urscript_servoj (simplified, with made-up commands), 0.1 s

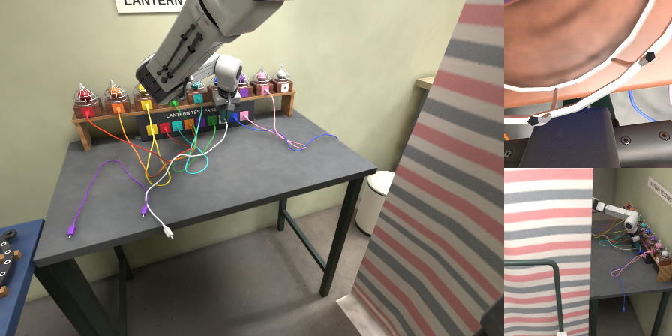R joints -33 54 81 74 -38 -71 -42, 918 -98 880, 37 0 -93, 0 -100 0, 11. Torso joints 554. Base. Camera -33 187 1309, 76 -33 -56, -39 -92 1
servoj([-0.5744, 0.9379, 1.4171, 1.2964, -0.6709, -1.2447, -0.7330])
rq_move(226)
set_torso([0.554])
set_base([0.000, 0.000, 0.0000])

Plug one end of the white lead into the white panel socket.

servoj([-0.5861, 0.9315, 1.4209, 1.3125, -0.6477, -1.2269, -0.7417])
rq_move(255)
